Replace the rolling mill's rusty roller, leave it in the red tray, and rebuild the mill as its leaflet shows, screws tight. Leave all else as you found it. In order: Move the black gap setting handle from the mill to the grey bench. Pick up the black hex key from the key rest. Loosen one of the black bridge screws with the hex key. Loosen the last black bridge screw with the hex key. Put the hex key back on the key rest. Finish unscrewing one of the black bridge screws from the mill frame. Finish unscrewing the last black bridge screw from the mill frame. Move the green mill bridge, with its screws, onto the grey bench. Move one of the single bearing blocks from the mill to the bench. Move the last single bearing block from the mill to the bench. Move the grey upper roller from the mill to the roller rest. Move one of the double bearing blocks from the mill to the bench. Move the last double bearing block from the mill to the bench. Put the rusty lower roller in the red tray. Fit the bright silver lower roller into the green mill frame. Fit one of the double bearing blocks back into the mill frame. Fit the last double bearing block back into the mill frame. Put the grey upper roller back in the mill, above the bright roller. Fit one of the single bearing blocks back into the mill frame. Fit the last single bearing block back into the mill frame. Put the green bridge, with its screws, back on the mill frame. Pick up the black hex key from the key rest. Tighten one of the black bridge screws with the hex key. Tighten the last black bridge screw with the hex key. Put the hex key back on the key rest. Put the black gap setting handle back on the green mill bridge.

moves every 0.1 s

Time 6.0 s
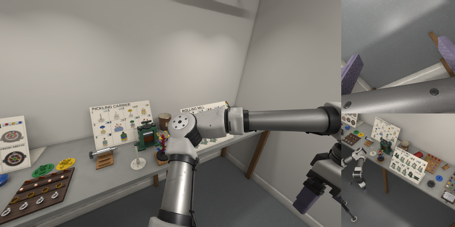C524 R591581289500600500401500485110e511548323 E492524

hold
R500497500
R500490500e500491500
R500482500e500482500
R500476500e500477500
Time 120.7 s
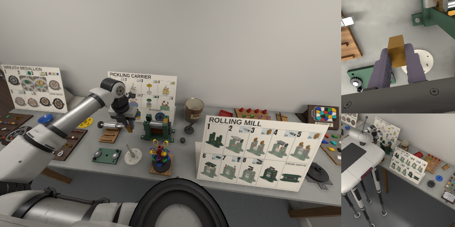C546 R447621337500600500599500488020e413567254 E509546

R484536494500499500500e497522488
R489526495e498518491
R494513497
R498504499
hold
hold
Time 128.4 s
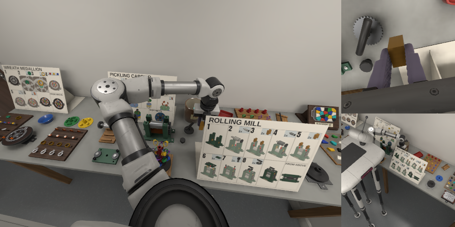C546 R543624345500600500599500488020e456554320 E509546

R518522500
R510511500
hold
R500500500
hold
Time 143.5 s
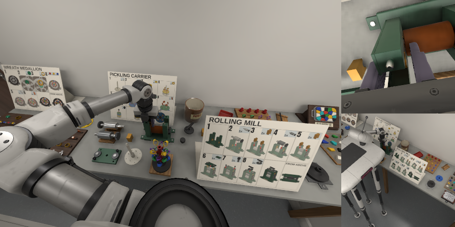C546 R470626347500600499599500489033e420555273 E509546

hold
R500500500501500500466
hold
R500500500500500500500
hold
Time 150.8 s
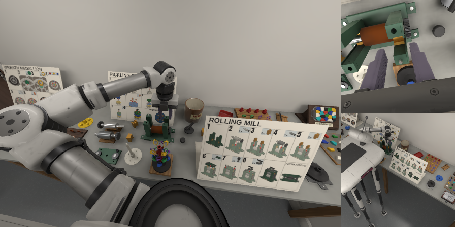C546 R494606344499600500599501489034e426550284 E509546

hold
hold
R500501501
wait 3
R499512499500501499500
R499524498
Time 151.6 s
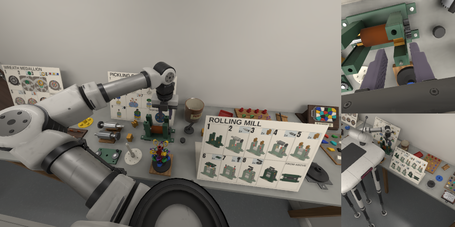C546 R494608344500600501599500489034e426551284 E509546

R499534499
R500536500
R500532500
R500525500
R500514500
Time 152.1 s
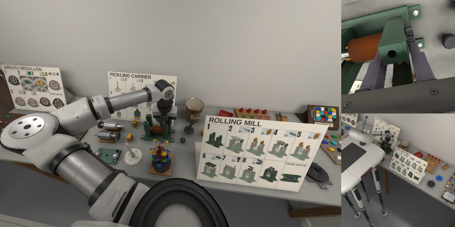C546 R493625344500600500599500489034e424558286 E509546

hold
hold
R500500500500500500466
hold
hold
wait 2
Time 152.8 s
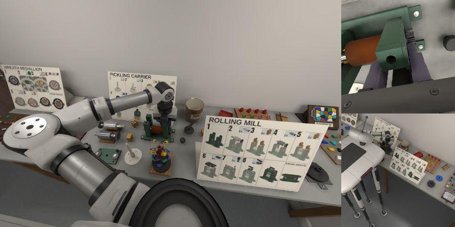C546 R493626344500600500599500489021e424559286 E509546

hold
hold
hold
R500487500
R500474500
R500462500
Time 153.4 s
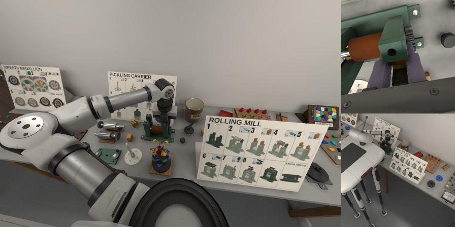C546 R493621344500600500599500488021e424556285 E509546

R500457500
R499454500
R503455500
R518466503499499500500
R536479507499497500500e520490528
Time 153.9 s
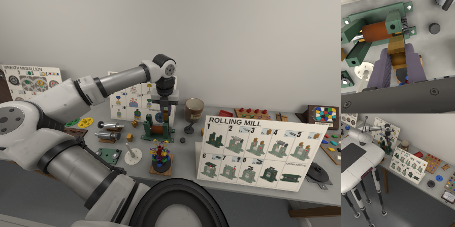C546 R496599345500600500599500489021e428546285 E509546

R547489511500495500500e524505542
R552496512500494500500e529505544
R552505512500494500500e533499540
R551513511501494500500
R547523510501494499500
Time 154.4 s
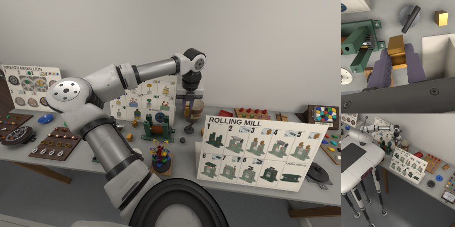C546 R522599351500600500600500499021e444546306 E509546

R543531510500494499500
R539537509500494499500
R537540508500495500500
R535541508501495500500
R533540508501495499500
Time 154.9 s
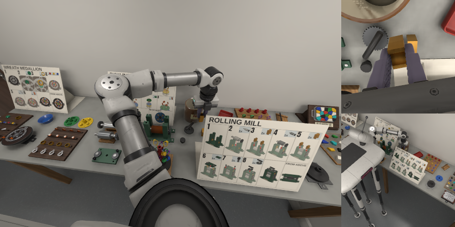C546 R543618355500600500600500510021e460551321 E509546

R527534506500496499500
R520525504500497500500
R511513503500498500500
hold
hold
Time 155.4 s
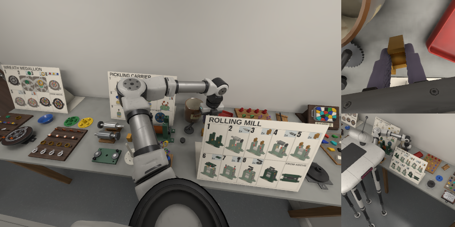C546 R552629357500600500599500515021e468557326 E509546

hold
R499509500501500500500
R499517501
R500519501
R500515501501499500500e501511503
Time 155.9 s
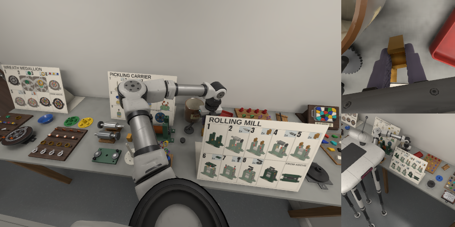C546 R552635358500600500599500515021e468559327 E509546

R500512500
R500510500
hold
R500502500
hold
hold
R500503500500500500513
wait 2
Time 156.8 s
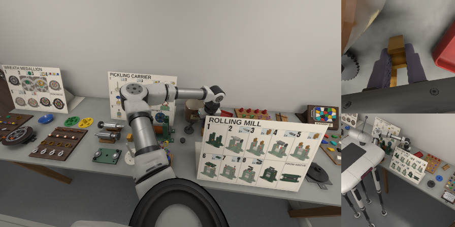C546 R552639358500600501599500515021e468562328 E509546

hold
hold
hold
R499492500
R498479500
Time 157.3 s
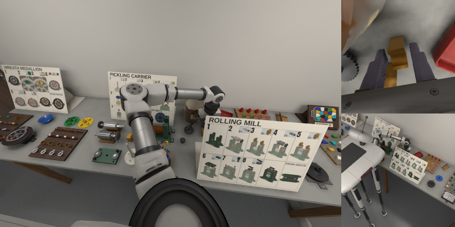C546 R552638358500600501599500515034e468562328 E509546

R494472499500504500500
R488474497500510500500
R483479497500515500500
R479483497500517500500
R477484496500518500524
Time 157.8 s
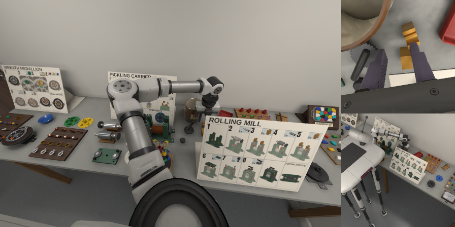C546 R545626356500600501600500496034e461556323 E509546

R476485495500519500500
R476485495500519501500
R477485496500519501500
R477485496499518501500
R476485496499518500500
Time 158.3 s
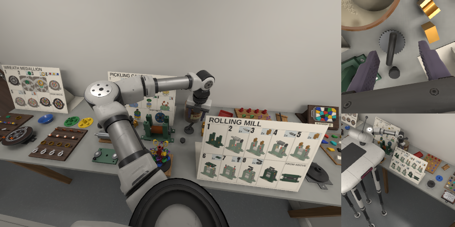C546 R533618354500600501593500463058e450554316 E509546

R476485496500519500500
R476485496500519501500
R477484496500518501500
R477485495500518500500
R476486495500519500500
